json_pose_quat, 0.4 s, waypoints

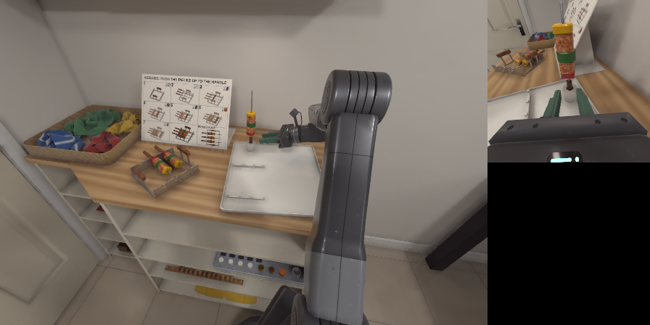R 522 464 200, -30 89 -34, 95 32 0, 30. Base. Head 40 39. Camera -102 56 673, 60 49 -63, 64 -77 0
{"arm": {"position": [0.522, 0.464, 0.200], "rotation": [0.466, -0.477, -0.666, -0.334], "gripper": 0.030}, "base": [0.000, 0.000, 0.000], "head": [0.691, 0.681]}

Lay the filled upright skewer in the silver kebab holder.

{"arm": {"position": [0.520, 0.470, 0.191], "rotation": [0.465, -0.478, -0.667, -0.334]}, "base": [0.000, 0.000, -0.001], "head": [0.689, 0.681]}
